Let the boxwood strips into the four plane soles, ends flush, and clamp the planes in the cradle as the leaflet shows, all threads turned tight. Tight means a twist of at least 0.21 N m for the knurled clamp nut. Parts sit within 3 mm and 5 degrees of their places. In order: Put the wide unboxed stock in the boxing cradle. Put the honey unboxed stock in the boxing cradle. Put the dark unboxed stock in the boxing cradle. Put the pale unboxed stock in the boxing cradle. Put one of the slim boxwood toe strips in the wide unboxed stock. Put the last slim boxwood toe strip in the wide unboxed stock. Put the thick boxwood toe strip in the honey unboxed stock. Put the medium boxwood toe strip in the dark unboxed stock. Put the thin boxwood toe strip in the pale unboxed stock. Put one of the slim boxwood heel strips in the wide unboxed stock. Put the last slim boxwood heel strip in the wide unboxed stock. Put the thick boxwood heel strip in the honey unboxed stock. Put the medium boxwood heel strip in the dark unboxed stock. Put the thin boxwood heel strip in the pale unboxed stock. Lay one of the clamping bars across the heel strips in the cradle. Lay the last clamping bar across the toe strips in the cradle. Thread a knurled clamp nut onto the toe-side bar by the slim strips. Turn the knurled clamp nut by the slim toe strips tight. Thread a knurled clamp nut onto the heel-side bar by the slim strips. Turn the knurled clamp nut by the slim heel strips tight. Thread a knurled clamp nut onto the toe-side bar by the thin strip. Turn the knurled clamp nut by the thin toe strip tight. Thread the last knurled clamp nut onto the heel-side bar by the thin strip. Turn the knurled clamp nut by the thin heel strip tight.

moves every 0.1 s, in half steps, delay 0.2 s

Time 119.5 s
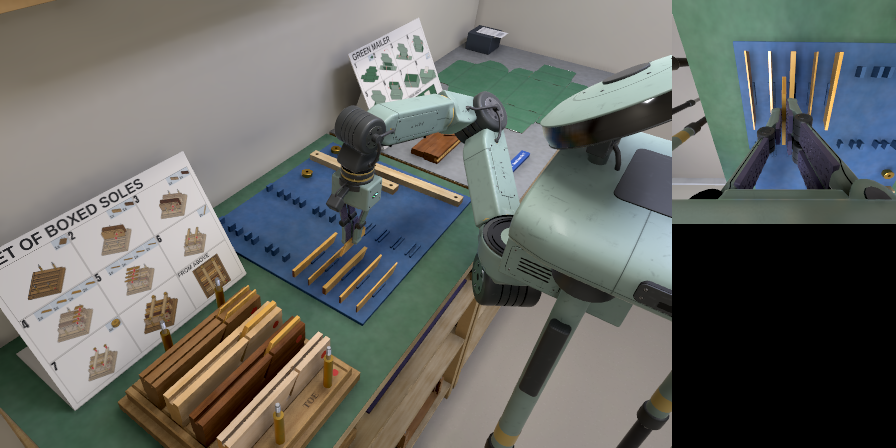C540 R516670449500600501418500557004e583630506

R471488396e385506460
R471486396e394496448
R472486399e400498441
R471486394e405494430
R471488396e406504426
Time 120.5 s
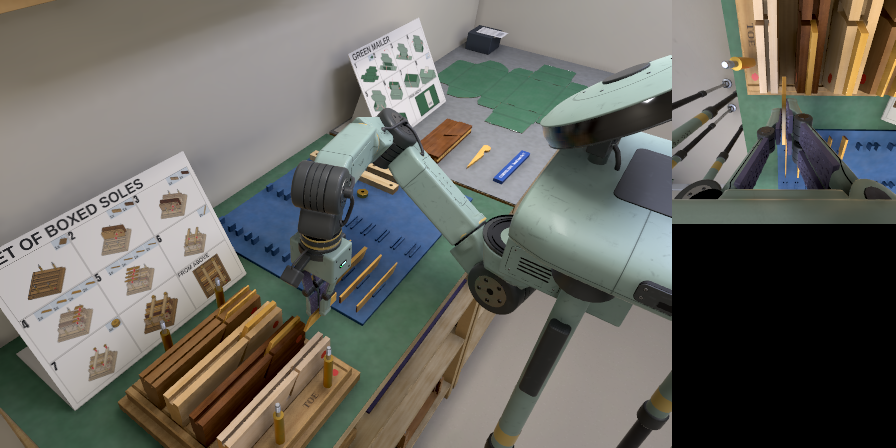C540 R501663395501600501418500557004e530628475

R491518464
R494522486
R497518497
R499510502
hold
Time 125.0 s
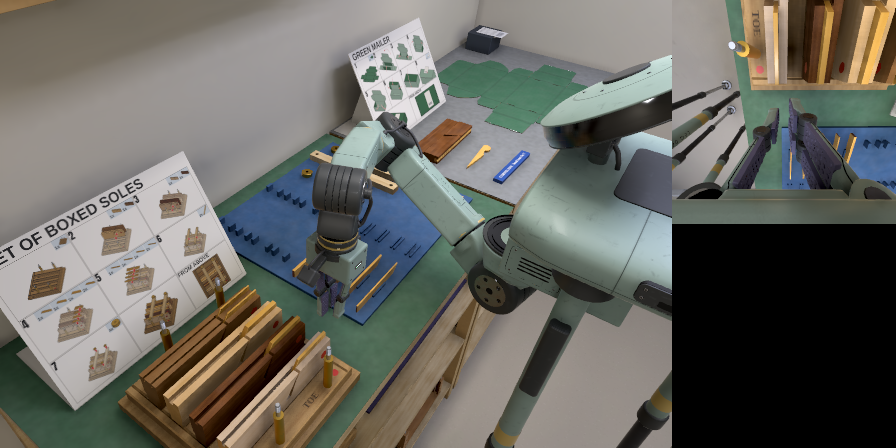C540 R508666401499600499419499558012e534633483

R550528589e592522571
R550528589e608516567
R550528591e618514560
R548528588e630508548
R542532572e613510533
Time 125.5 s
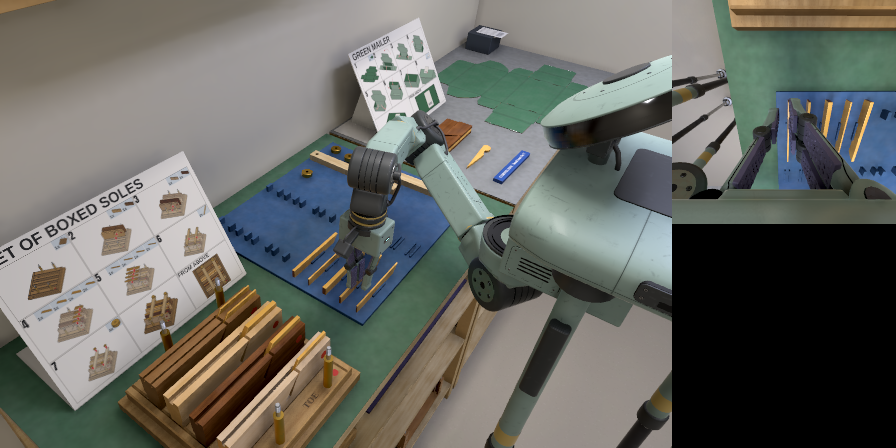C540 R522673424499600499419499558012e555642503

R534538557e598508521
R518542534501500498500e561510513
R507540519
R502532507
R501520502
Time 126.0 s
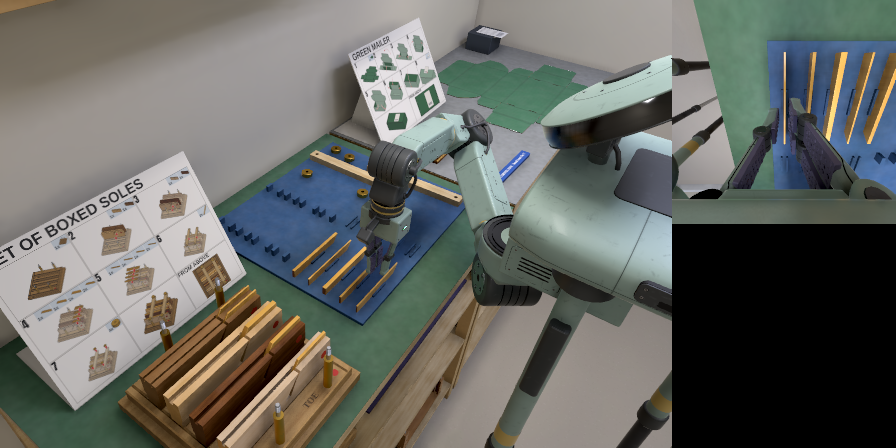C540 R531682441499600499419500558012e583645512

R502510499
hold
hold
hold
hold
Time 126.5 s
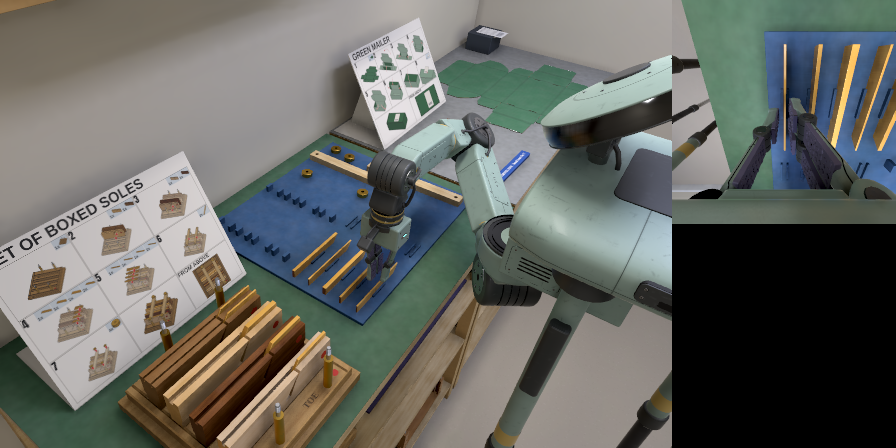C540 R532687442500600500419500558012e584648513

R498510501
R498520501
R499524502501498498500
R500524500
R500522500
R500520500
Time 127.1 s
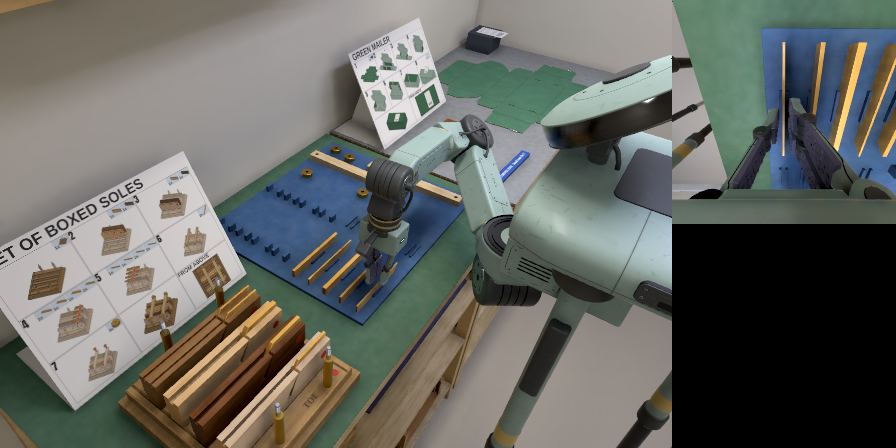C540 R531691442500600500418500557012e583649514

R500512500
hold
hold
R500500500500500500488
hold
hold
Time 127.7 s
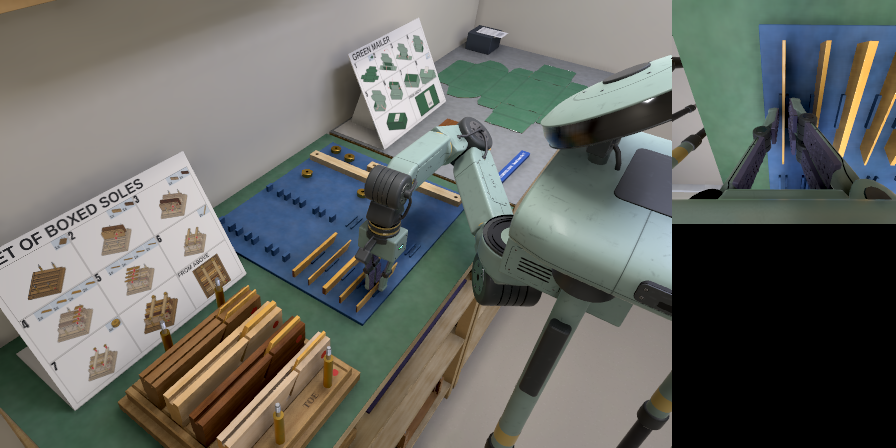C540 R531694442500600500418500557012e583651514

hold
hold
hold
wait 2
R500478500
R495456496
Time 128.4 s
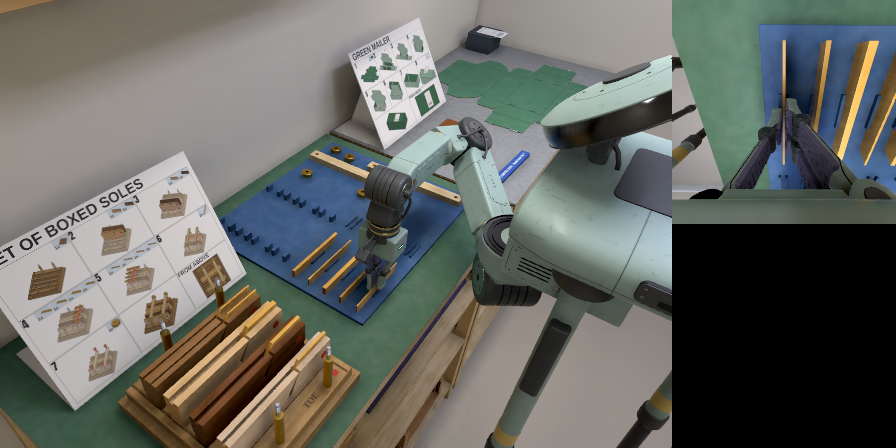C540 R531695442500600500418500557003e583651514

R478436483
R457428469
R439432458
R428440451
R421444447
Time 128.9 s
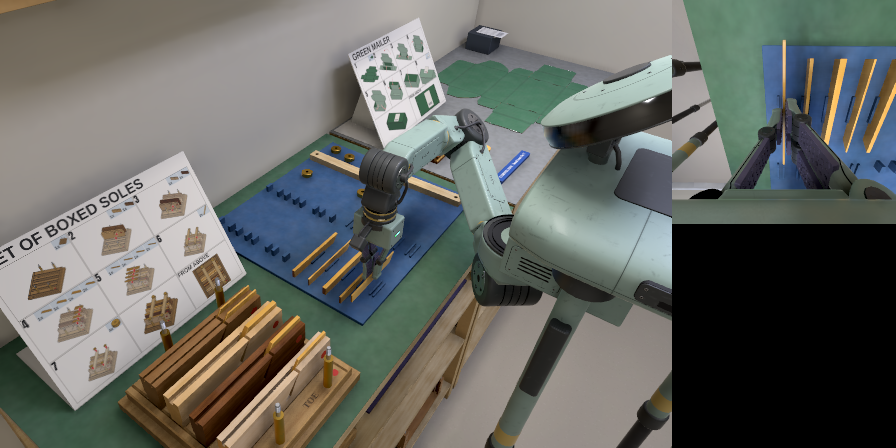C540 R527682439500600500418500557003e577643511

R422446445
R422446445e415470445
R420450445e410488444
R417458446e418486438
R416464444e427480432
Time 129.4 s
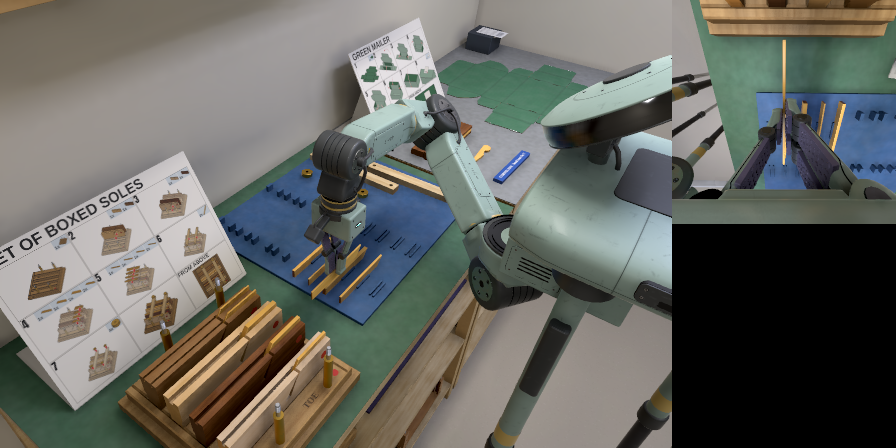C540 R507667425501600500418501557003e556630497

R415468441e430484429
R411476440501500504500e417508425
R411488440e421516424
R407498437
R409506438
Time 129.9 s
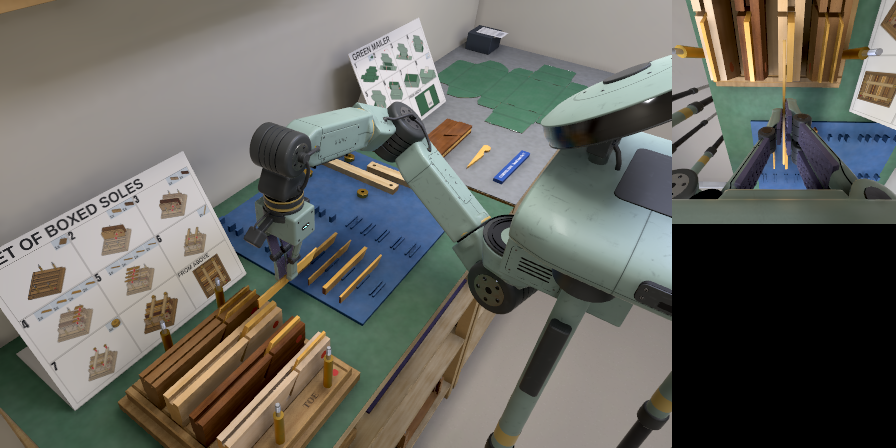C540 R485657410501600500418501557003e534627479

R409512439
R410516442
R409516439
R419516447
R432518454
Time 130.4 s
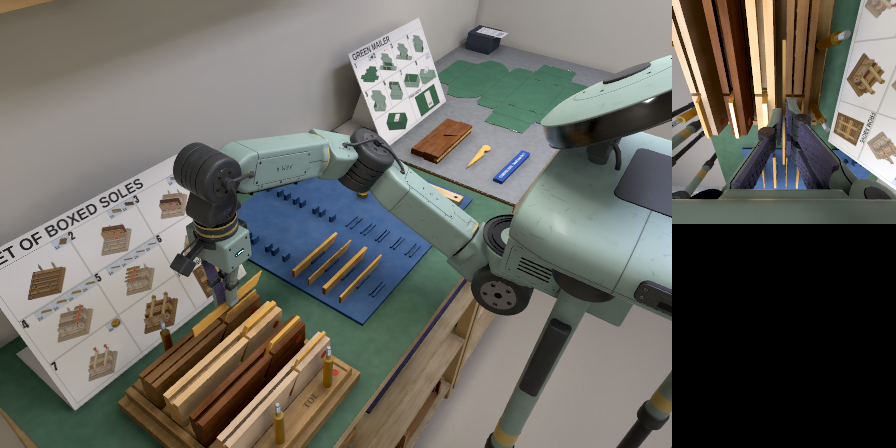C540 R461658394501600500418501557003e518630455

R449524467
R468530481
R484530491
R494522498
hold
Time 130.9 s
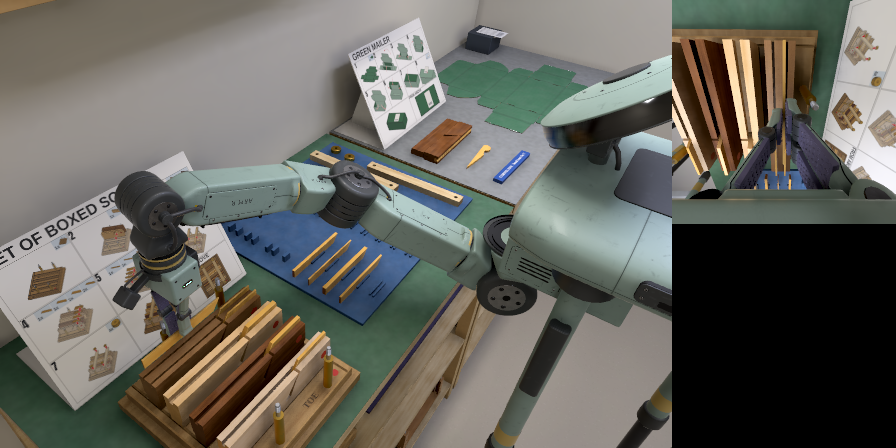C540 R445663383500600500418500557003e511634436

R500504500
hold
hold
hold
hold
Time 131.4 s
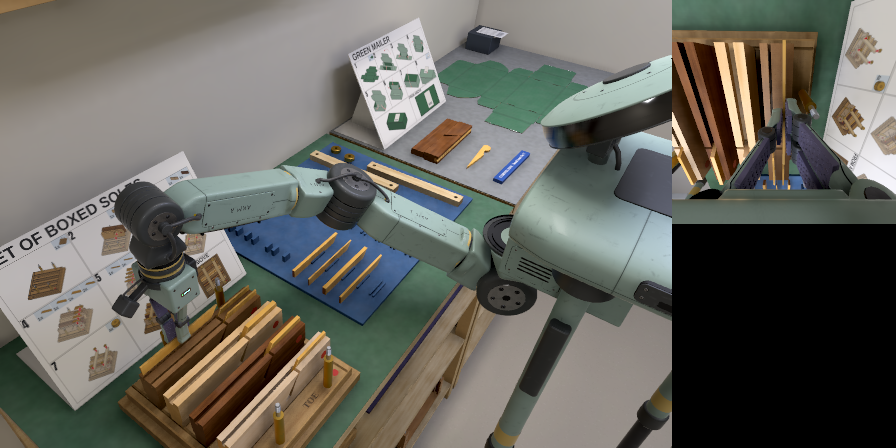C540 R445666383500600500418500557003e511635437

hold
R500502500
R500506500
R499508502498502499500
R499510502
R500510500
R500510500
R500508500
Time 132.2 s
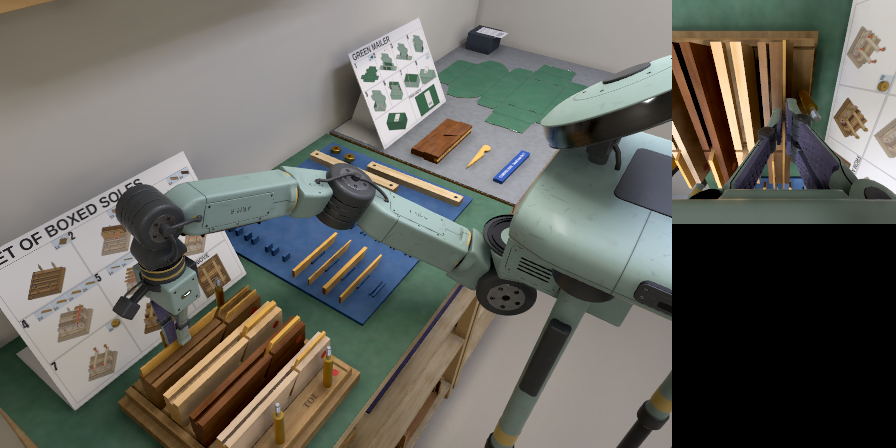C540 R445668383500600499419500558003e510636438

R500508500
R500508500
R500510500
R500508500
hold
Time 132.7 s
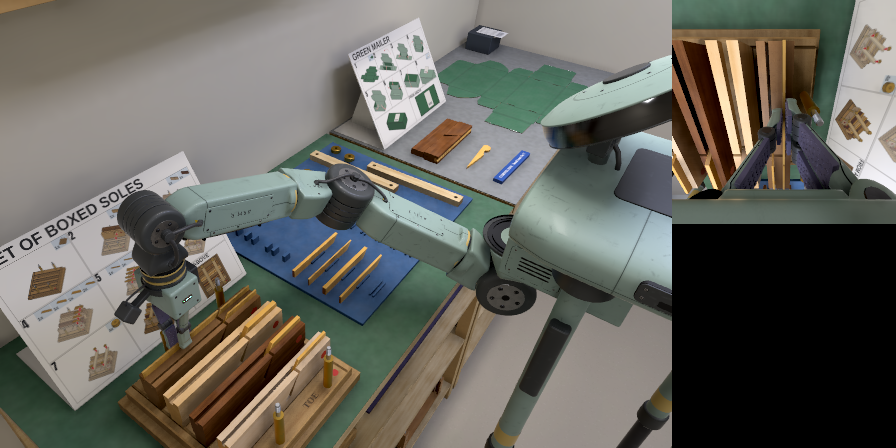C540 R445670383500600499419500558003e510637439

hold
R500504500501500498510
hold
hold
R498502499500500500495
hold
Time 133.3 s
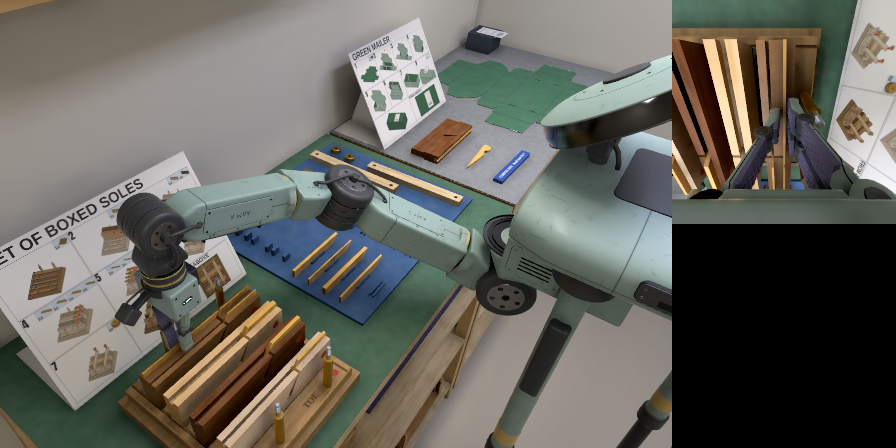C540 R445671383501600500419501558012e510637439

R500502500500500500494
hold
hold
hold
hold
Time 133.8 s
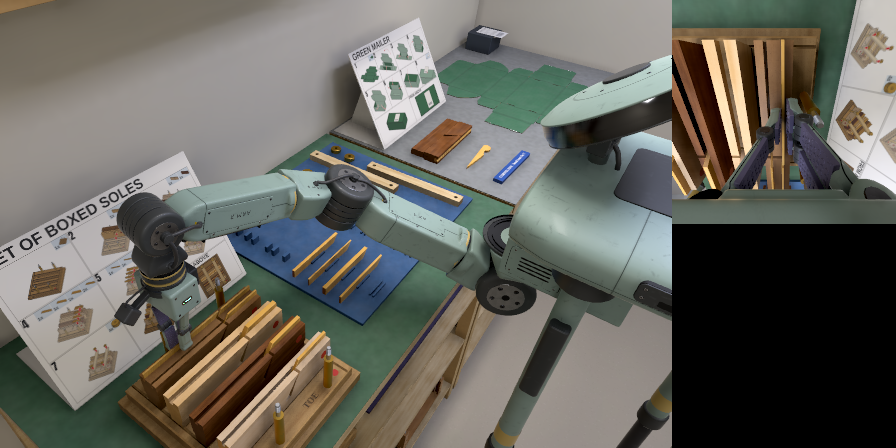C540 R444671383500600500419500558006e510637439

R502480501
R507458504
R529448523
R552454545500500500506
R569474565
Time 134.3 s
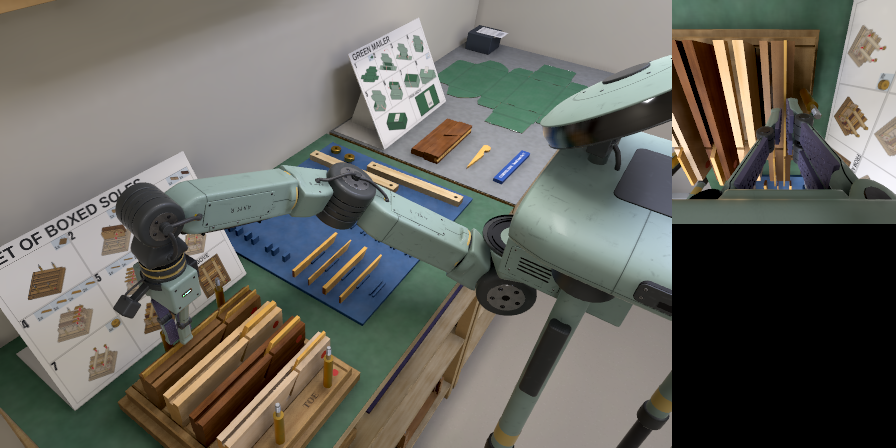C540 R446665384501600500418501558006e510636438

R582490572
R585500573
R585502575
R581506576
R579512580
